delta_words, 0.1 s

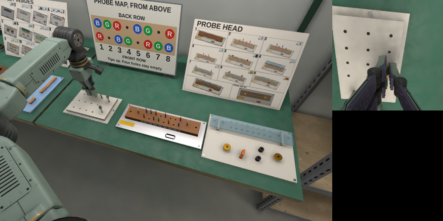R -321 572 575, 0 100 0, 21 0 98, 4. Base. Camera 621, -1 77 63, 100 1 0

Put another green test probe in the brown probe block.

R up 26 tipaway 0 close 4 B500500500
